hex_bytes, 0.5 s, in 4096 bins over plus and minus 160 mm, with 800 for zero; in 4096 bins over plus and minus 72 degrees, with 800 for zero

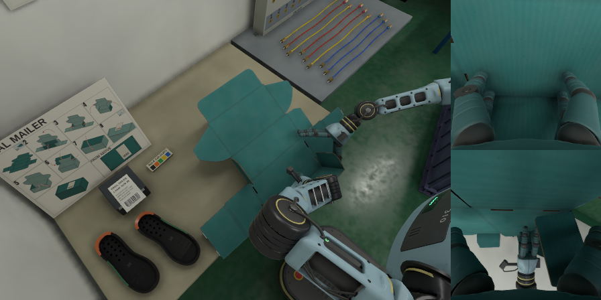R 324 872 457, -68 60 -43, 73 45 -51, 112, tips 18 -95 112, 19 94 113, -19 100 107, -19 -95 112. L 216 912 330, -29 91 31, 72 0 69, 112, tips 19 64 131, 19 -67 130, -19 -63 132, -19 64 133. Base. Camera 1722, -1 88 48, 100 1 0

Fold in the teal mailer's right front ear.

9C081256279A8058540008008008008008008008007F48048008008008027FE80380080080000D8018137FE80080E7FB8007C77E880080F7F27FF802801
